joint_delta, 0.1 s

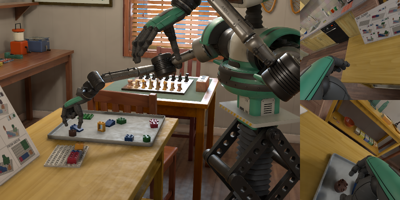R joints 54 43 -56 72 29 -69 66, 620 -363 50, 0 0 -100, 79 -61 0, 29, tips 15 16 125, 14 77 125, 7 43 74, -10 40 66, -22 40 59. L joints 85 62 -40 109 75 -104 36, 460 291 440, 0 0 -100, -100 0 0, 96, tips 15 12 123, 21 -106 124, 4 -106 125, -13 -107 122, -28 -104 102. Torso joints 327. Base. Camera 806 1404 637, -27 -93 -26, -96 28 2

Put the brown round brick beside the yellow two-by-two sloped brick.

R499497499499497501503499t500500500i500501500m500500500r500500500l500500500 B500500500
